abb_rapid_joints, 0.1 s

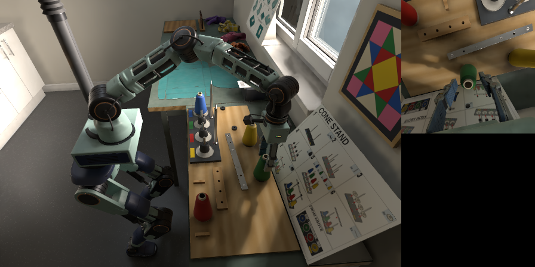R joints -16 60 -66 74 53 79 -47, 596 -180 113, -1 -1 -100, 0 100 -1, 63. Torso joints 276. Base. Camera 352 -696 727, 2 74 -67, 100 -6 -3
MoveAbsJ [-16.4,59.5,-66.3,74.2,53.0,78.8,-47.4], vmax, fine, tool0;
g_MoveTo 63.3;
Set_torso [276.3];
Set_base [0.0,0.0,0.0];

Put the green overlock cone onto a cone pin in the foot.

g_MoveTo 34.8;
Set_base [0.0,0.1,0.0];
